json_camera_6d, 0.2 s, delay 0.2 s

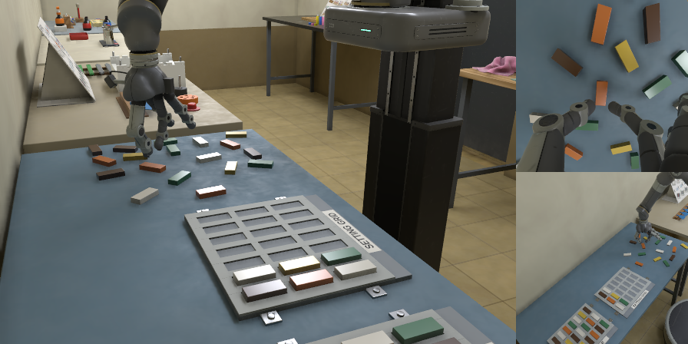R -238 -65 1130, 2 93 38, 38 -36 85, 21, tips 0 -24 176, 30 125 157, 0 21 178, -30 125 157. Base. Camera 419, 0 -93 -37
{"arm": {"position": [-0.238, -0.065, 1.130], "rotation": [-0.925, -0.128, 0.358, 0.380, -0.356, 0.854], "gripper": 0.021, "thumb": [0.000, -0.024, 0.176], "index": [0.030, 0.125, 0.157], "middle": [0.000, 0.021, 0.178], "ring": [-0.030, 0.125, 0.157]}, "base": [0.000, 0.000, 0.000]}

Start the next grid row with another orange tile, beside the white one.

{"arm": {"position": [-0.242, -0.058, 1.139], "rotation": [-0.917, -0.147, 0.371, 0.399, -0.358, 0.845], "gripper": 0.021, "thumb": [0.000, -0.024, 0.176], "index": [0.030, 0.125, 0.156], "middle": [0.000, 0.021, 0.178], "ring": [-0.030, 0.125, 0.156]}, "base": [0.000, 0.000, 0.000]}
